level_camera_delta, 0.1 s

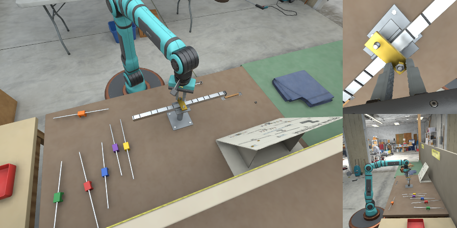R 60 618 472, 1 100 0, -98 1 21, 21. Camera 788, 2 85 52, 100 -3 0

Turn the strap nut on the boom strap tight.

R500500500500499500479
